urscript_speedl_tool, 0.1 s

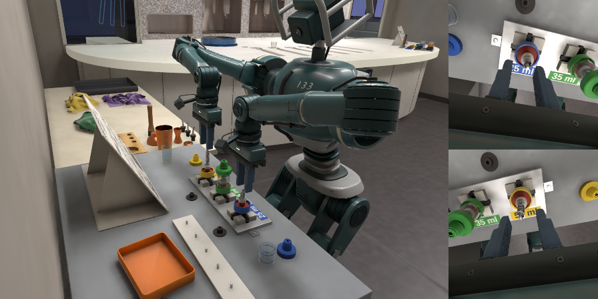R -46 397 943, -1 100 1, -49 -1 87, 36. L 65 426 740, 0 100 0, -47 0 88, 30. Base. Camera 548, 1 41 91, 100 -3 0

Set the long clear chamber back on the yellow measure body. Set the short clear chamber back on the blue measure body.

speedl(in_tool([0.026, 0.162, -0.005, 0.00, 0.00, 0.00]), a=5) # right
rq_move(139) # right
speedl(in_tool([0.036, -0.186, -0.002, 0.00, 0.00, 0.00]), a=5) # left
rq_move(139) # left
set_base([0.000, 0.000, 0.00])
